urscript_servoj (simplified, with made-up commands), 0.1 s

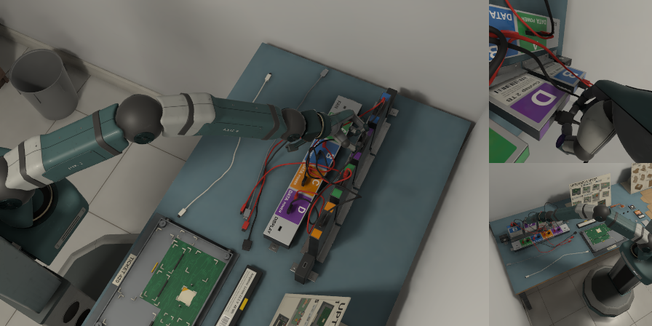R joints 46 64 61 -6 -74, 609 -618 171, 1 -85 -53, 99 7 -10, 9, tips 17 30 107, 18 63 108, 6 45 63. Torso joints 683. Base. Camera -86 -764 1431, 36 28 -89, 49 -87 -7
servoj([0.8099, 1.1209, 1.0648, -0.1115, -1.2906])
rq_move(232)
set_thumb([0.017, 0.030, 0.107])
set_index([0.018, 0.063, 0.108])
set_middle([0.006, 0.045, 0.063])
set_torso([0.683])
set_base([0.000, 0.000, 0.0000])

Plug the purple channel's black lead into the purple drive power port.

servoj([0.8116, 1.1250, 1.0629, -0.1130, -1.2916])
rq_move(255)
set_thumb([0.018, 0.039, 0.103])
set_index([0.019, 0.053, 0.104])
set_base([0.000, 0.000, 0.0005])
